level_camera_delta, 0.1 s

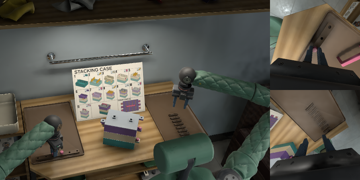R 389 1255 1419, 0 100 0, 99 0 -14, 49. L -253 1423 1163, 0 100 0, -60 0 80, 17. Camera 1455, 7 64 77, 99 -11 0

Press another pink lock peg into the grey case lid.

R500500500500500500500 L500500500500500500483
